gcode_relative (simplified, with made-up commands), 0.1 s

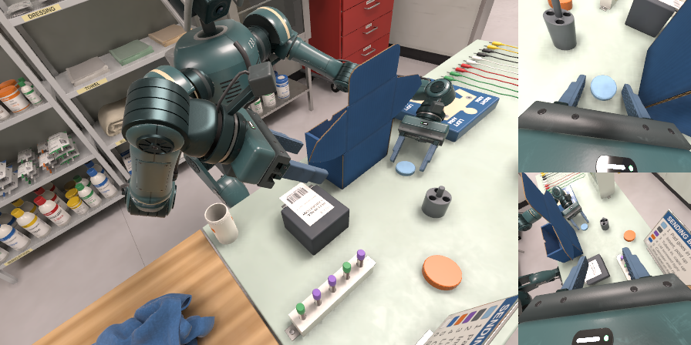R 543 -296 1136, 36 64 -68, 87 -49 0, 62. L 595 87 825, -1 -84 -54, -100 1 0, 66. Base. Camera 723 -526 1414, -56 45 -70, 75 63 -20

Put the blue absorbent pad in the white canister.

T2 G91 G1 X-0.5 Y-0.4 Z-1.1
